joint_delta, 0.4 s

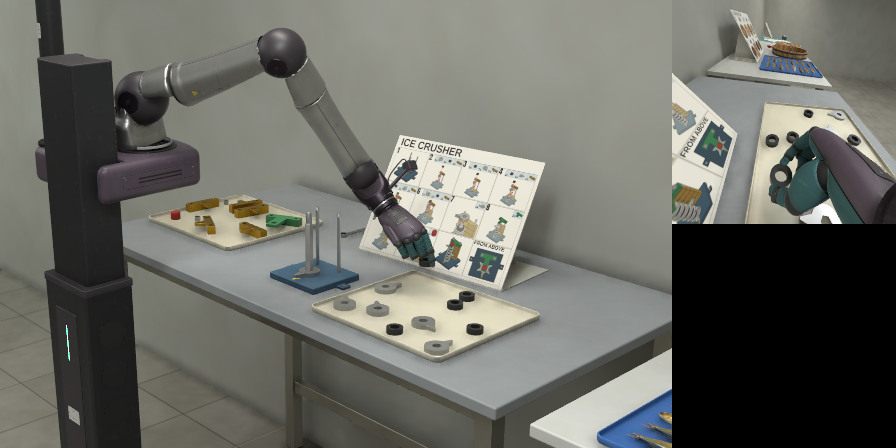R joints 66 71 32 89 56 -48 -11, 465 -467 72, 42 -17 -89, -35 -94 1, 17, tips 16 23 124, 15 66 125, 7 45 62, -10 41 56, -22 42 51. Torso joints 861. Base. Camera -1142 -1862 813, 66 69 -30, 72 -69 0

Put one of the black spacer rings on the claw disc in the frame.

R537367537728490436596485t501515496i503485495m500500500r499501500l500499500 B500500500
